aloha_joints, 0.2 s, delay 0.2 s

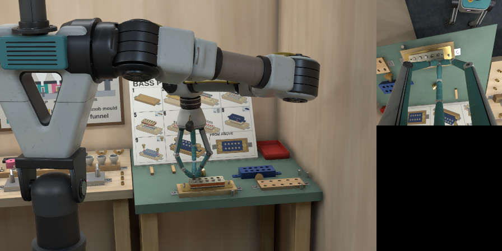R joints 60 64 -80 131 67 -86 2, 436 -262 54, 3 -2 -100, 43 90 -1, 4, tips 0 -8 199, 7 4 199, -7 4 199. Torso joints 440. Base. Camera -1154 -473 653, 95 13 -27, 13 -99 -3
[1.055, 1.123, -1.403, 2.278, 1.167, -1.494, 0.032, 0.02, 0.000, -0.008, 0.199, 0.007, 0.004, 0.199, -0.007, 0.004, 0.199, 0.440, 0.000, 0.000, 0.000]

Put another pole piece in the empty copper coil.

[1.045, 1.120, -1.408, 2.271, 1.153, -1.484, 0.030, 0.03, 0.000, 0.004, 0.194, -0.010, -0.005, 0.191, 0.010, -0.006, 0.191, 0.440, 0.000, 0.000, 0.000]
